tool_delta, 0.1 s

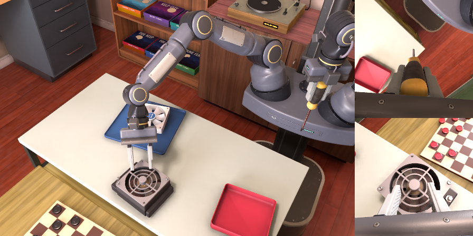R -114 845 616, 7 77 -64, -99 0 -10, 46. L 408 645 722, 0 100 0, 100 0 7, 31. Base. Camera 963, 0 72 70, 100 0 0

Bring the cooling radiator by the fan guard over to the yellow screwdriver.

R497501524501500499494 L500500500500500500486 B500500500
